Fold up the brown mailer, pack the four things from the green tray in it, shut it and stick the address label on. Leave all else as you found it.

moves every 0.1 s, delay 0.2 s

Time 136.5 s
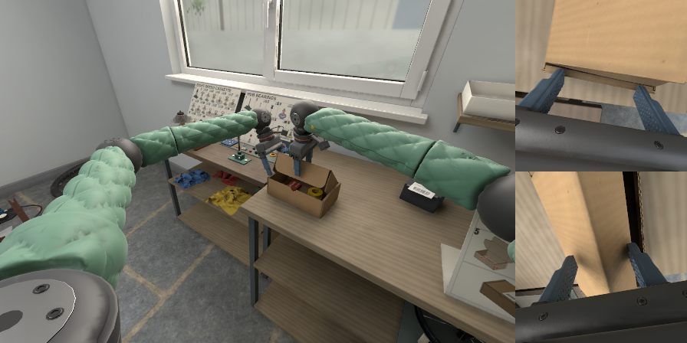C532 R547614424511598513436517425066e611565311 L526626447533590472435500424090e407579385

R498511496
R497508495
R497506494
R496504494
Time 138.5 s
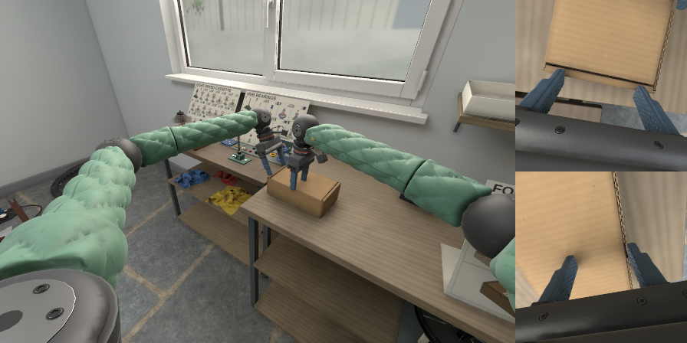C532 R543625419498600498435497424066e609573311 L526626446532590472435500424090e406578385

R541482488491469485500 L500485497501500500460
R547493489489466484500 L500487498500500500460
R549499490487466483500e494479502 L501490498500500500460
R551499490486467481500e493470502 L502490499500500501460e509500503
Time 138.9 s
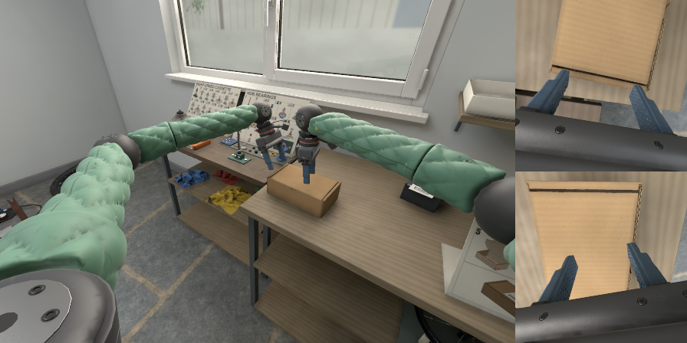C532 R556617415517598490466496406049e611562311 L526619446533591473435501424058e406575385

R551497490486469481500e495474502 L502489498500500501460
R553493490485470481500e498476499 L502488498501500501462
R554495489483470481500e495469498 L504492496
R555492490482470480500 L507492497501501501500
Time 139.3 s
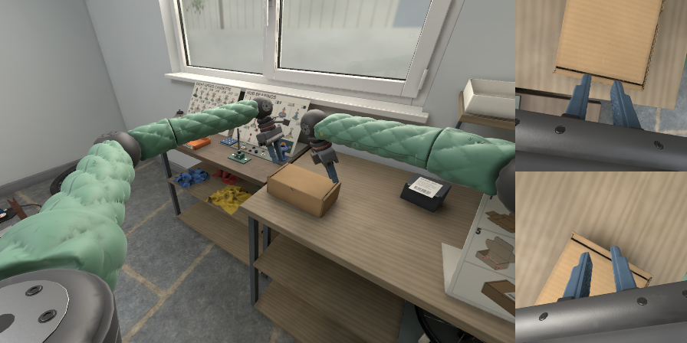C532 R578617411548586486511478403026e614549308 L526616445532591473435500424010e407574385

R553490490482470480500 L508494496501501502500
R552491490482471481500 L508497496501500503500
R551489491481472480500 L508497496501500503500
R549488492480472479500e509486491 L508496496501500502500
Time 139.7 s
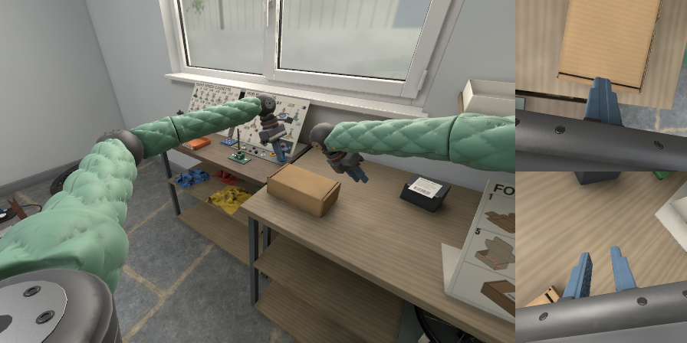C532 R601614407576565494539447425026e617533304 L529614444529592474435499424000e409573386

R544488493480473479500e509487491 L507496496501500502500
R543489492480474479500e507484491 L507497497
R539489493479474479500e509486490 L507497497501501501500
R535493493479476479500e515496489 L505497497501501502500
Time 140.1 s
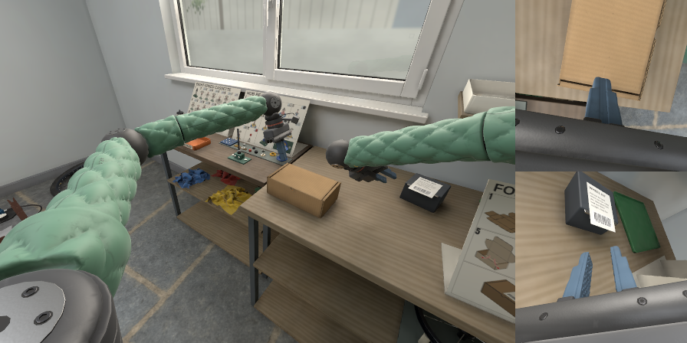C532 R622610405591540513542417463026e622522298 L532613443526593475435498424000e412572387

R531502494480479480500e511501493 L505496497501500502500
R525511495482482483500 L505497498
R514509496489489489500 L503499498501500501500
R504502498
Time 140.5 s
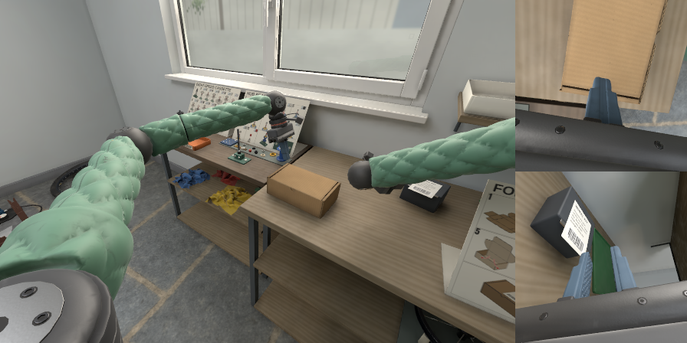C532 R636610402592520535520402503026e627518293 L534612443524594476435498424000e414572389

L500498498
hold
hold
hold
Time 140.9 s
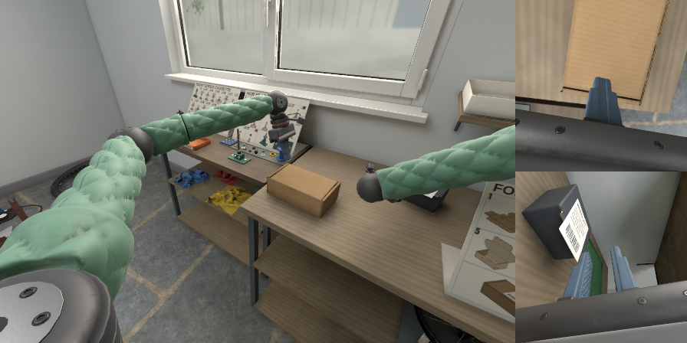C532 R638611402590516540513401510026e627517292 L535612443523594477434498425000e414572388

R500498498
R499497498 L500497498
hold
hold
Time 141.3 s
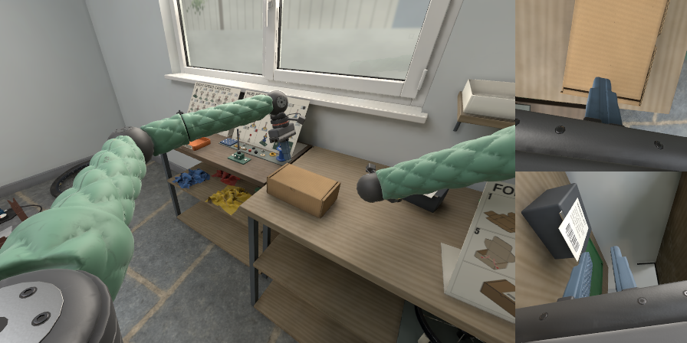C532 R638611402590516539513401510026e627517292 L535612443523594477434498425000e414572388

hold
R502509500
R504519500
R505524501499499500500
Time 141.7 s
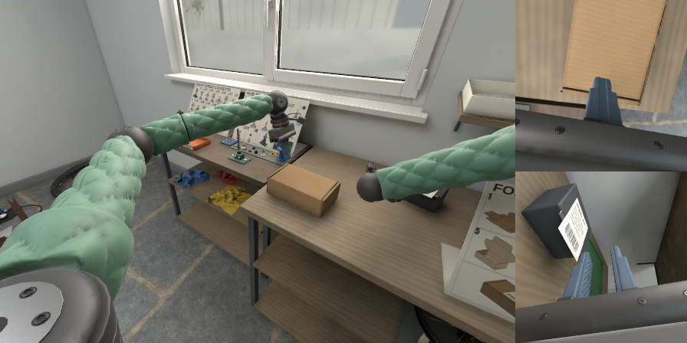C532 R638611402590516539513401510026e627518293 L535612443523594477434498425000e414572389

R506522502
R508518503e509533505
R512515504e517538500
R519510505e513531500
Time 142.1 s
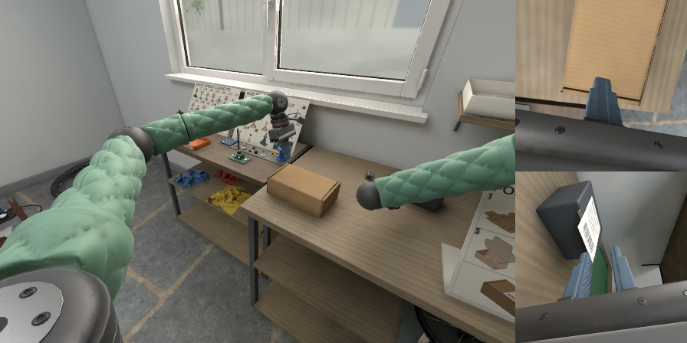C532 R640621403590516540513401511026e628526295 L535612443523594477434498425000e414572388

R520505507
R516501507
R511500504
R506499501
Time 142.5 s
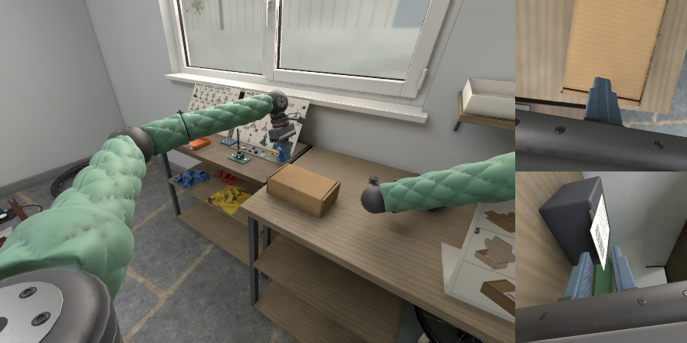C532 R647626406590517540513402511026e632533294 L535612443523594477434498425000e414572388

hold
hold
R500498499500500500474
hold
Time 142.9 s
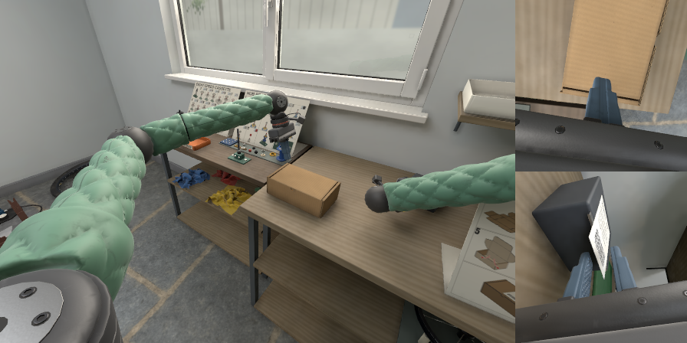C532 R650626407590517540513402511026e633533294 L535612443523594477434498425000e414572388

hold
hold
R500499498
R500491498
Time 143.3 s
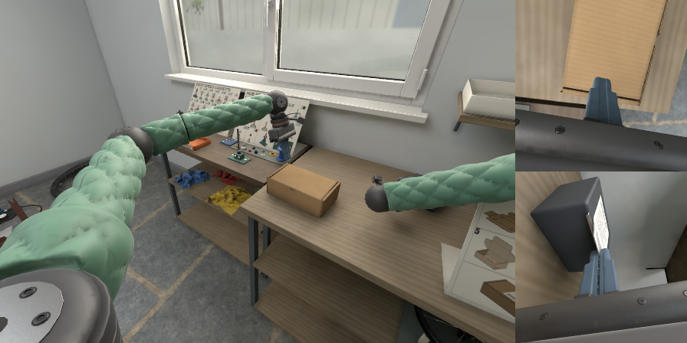C532 R650626407590516540513401511000e633533294 L535612443523594477434498425000e414572389

R499481498
R498475497
R496474495
R495475494
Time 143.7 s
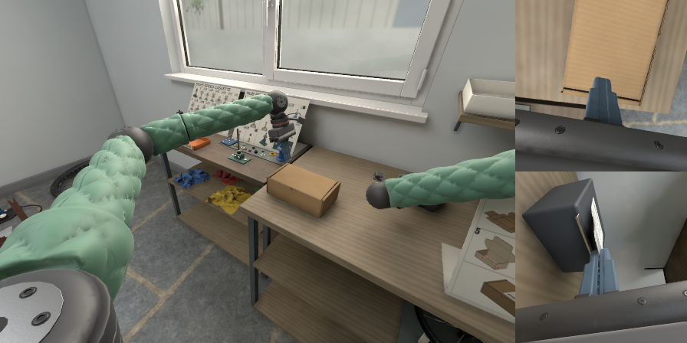C532 R649620407590517540513402511000e633528292 L535612442523594477434498425000e414572388

R495477494
R495478495
R495479495
R497486495
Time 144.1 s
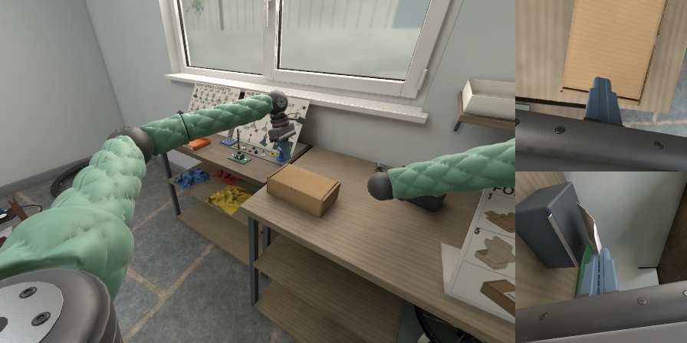C532 R647611405590517540513402511000e633521290 L535612443523594477434498425000e414572389

R500494497
hold
hold
R478498501501497500500e493510510 L506494496502500501500
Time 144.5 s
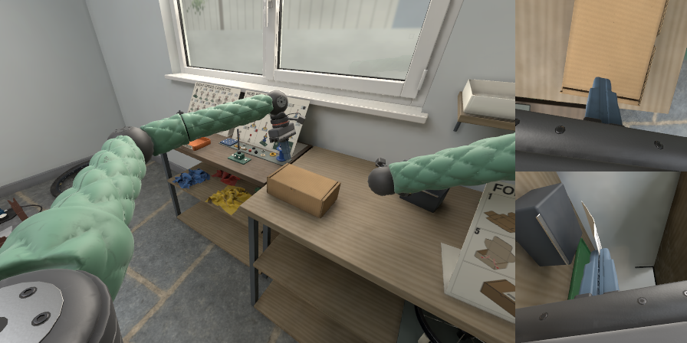C532 R646607405590517540513402511000e633518289 L535612443523594477434498425000e414572389

R455498503501495499500e484508515 L512490494503500503500
R444498504501494499500e476507520 L515488493504500504500
R444499504501494499500e475507520 L515489493504500505500
R447499504501495500500e476508519 L515489494505500505500
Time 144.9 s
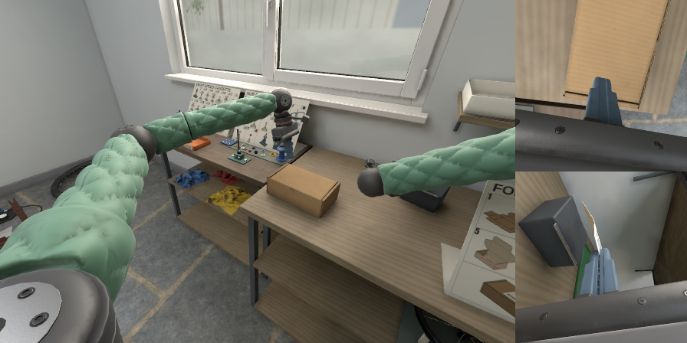C532 R631607406588516546512401511000e628518292 L539609441520596480434498424000e418570390

R445500504500495500500e474510520 L517489493505500504500
R447500503500496500500 L515489493504499504500
R445499504500496501500 L515489493504500504500
R445497504500497501500 L515488494504500504500
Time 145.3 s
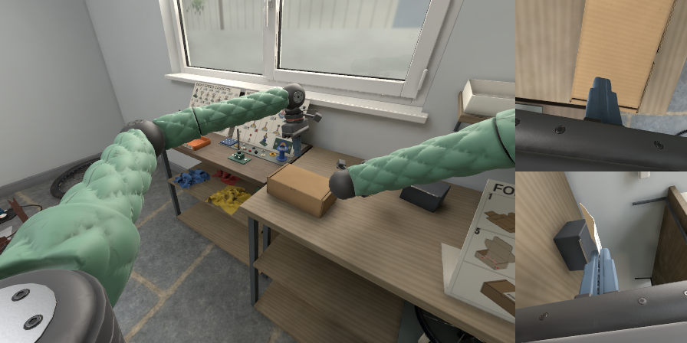C532 R608608408584515552511401511000e618518299 L545605439514598487435499424000e424567391

R447496504500498501500e471512519 L514488493504500504500
R447494505500498500500e470514519 L515489493505500505500
R448494506 L515490493505500504500
R447494506500499500500 L516490493504500504500
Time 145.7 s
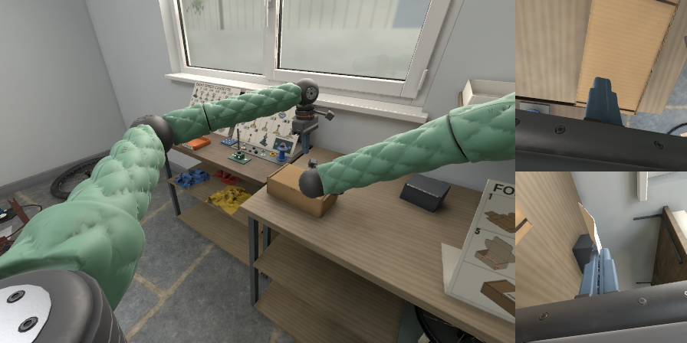C532 R585607411582516555511401512000e606520305 L552602436507599493435499424000e431564393

R446493506500499501500 L515492493504499504500
R446494506e463515517 L514499494504499504500
R449497506e464519516 L510507495503500503500
R453506506e464523516 L506511497
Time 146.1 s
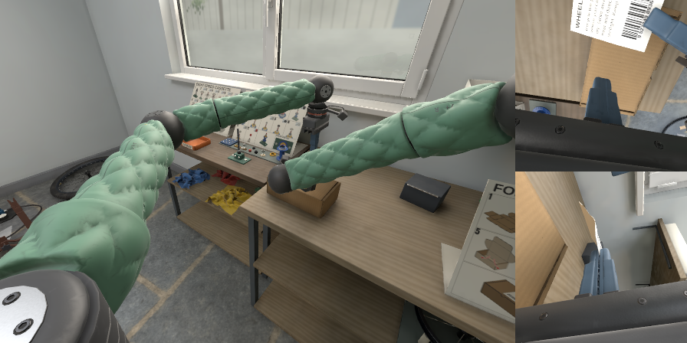C532 R562605415581517556512401512000e591521311 L558600434502600499436500423000e439562394

R462513505500499499500e467526515 L502512498
R479515502 L500513497
R492515499500500500500 L499517496
R501513498 L499518496e501509500
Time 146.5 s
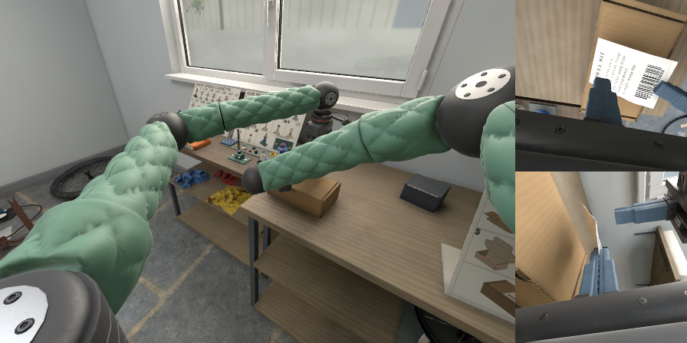C532 R546610417581516556511401513000e580528316 L559606433501600500435500424000e440564394

R500514497 L498519495
R498513496 L498518496
R496514495e503527505 L497519496
R496514495e509534505 L497519496
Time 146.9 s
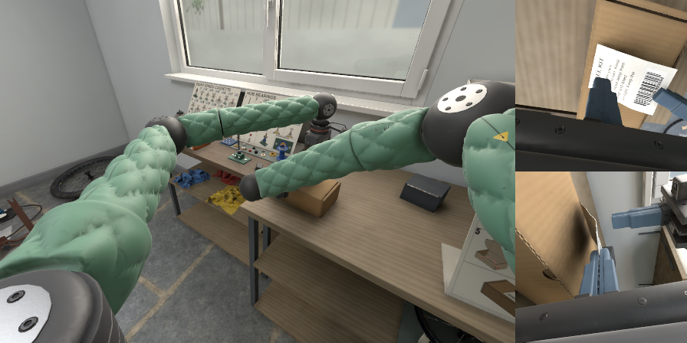C532 R546616417581517556511401513000e578531317 L559613432501600500435500424000e438566394

R499513495e506529504 L499518497
R500508496 L500517497
L499514497
L499509498
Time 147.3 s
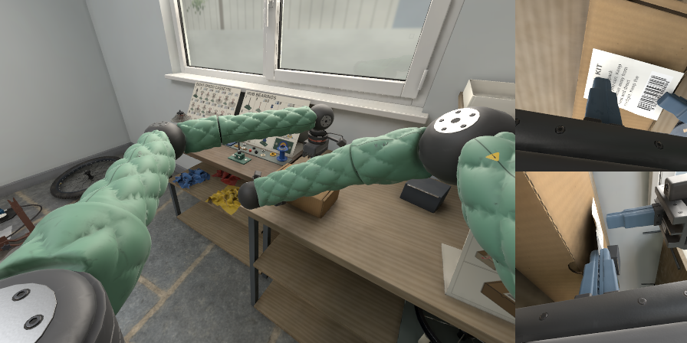C532 R544622415581517556511402513000e581541319 L558623431501600500435500424000e437571393

L500506499
hold
L501503499500500501500
hold
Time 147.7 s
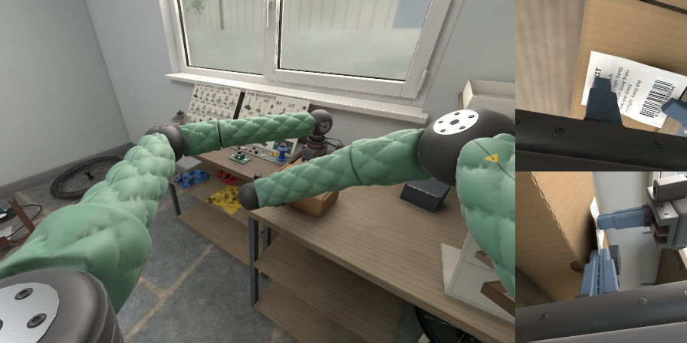C532 R545622416581517556511401513000e582541319 L558626431501600500435501424000e437572394

hold
hold
R500497499500500500514
R500495499
hold
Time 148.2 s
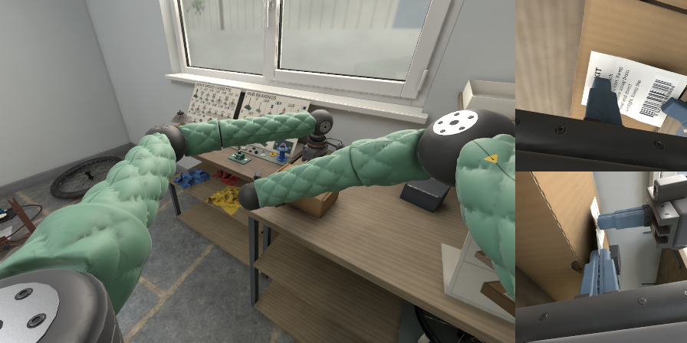C532 R545622416581517556511401513000e582541319 L558626432500600500435500424000e437572394

R498497497
R489497488
R479496478
R474493475e490502502
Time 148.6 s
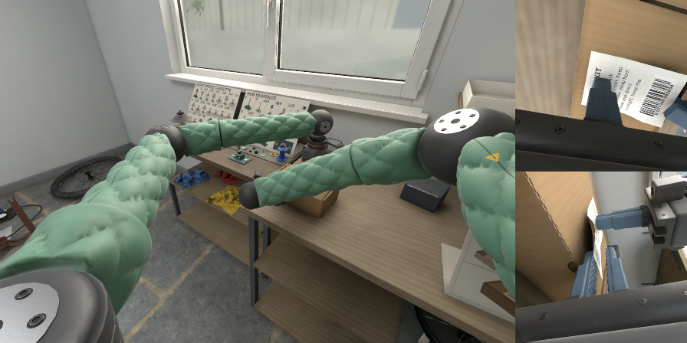C532 R544621415581517556511401513014e581540319 L558626432500600500435500424000e437572394

R475490477e492504502 L500502498
R476486478e495507502 L500495498
R476483479e496507502 L498488496
R477480479e497508502 L489489484
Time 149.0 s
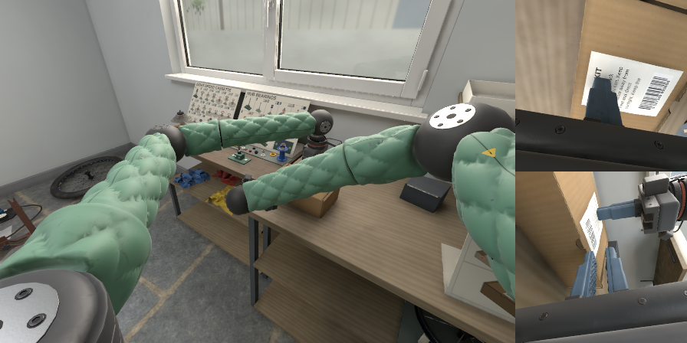C532 R533619406581517556511402513014e579539319 L558626432500600500435500424000e437572394

R478480480e494505502 L480495473
R487488488 L484504480
L494507493
R502499499 L500510499
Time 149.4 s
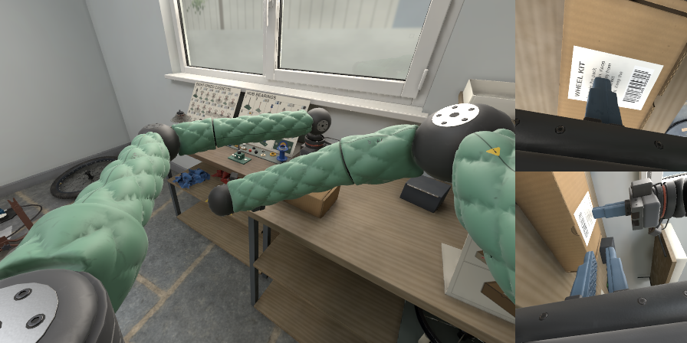C532 R524611398581517556512402513014e578538319 L552623425500600500435500424000e430571392

L501508499
R500498499 L501505498
L500503498
L500496498
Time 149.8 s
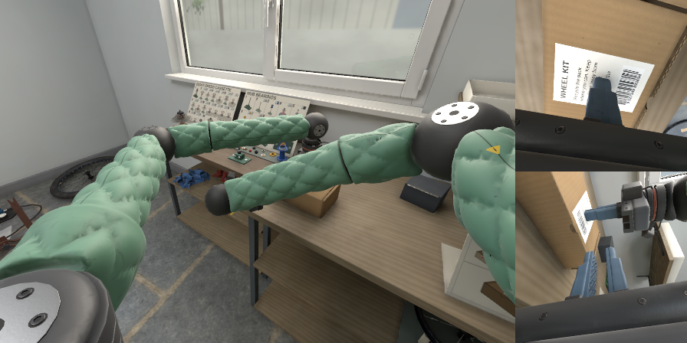C532 R524611398581517556512402513014e578538319 L552626424500600500435500424000e430573392

L498489496e500497500
L488488484e489495498
L478493472
L482502477
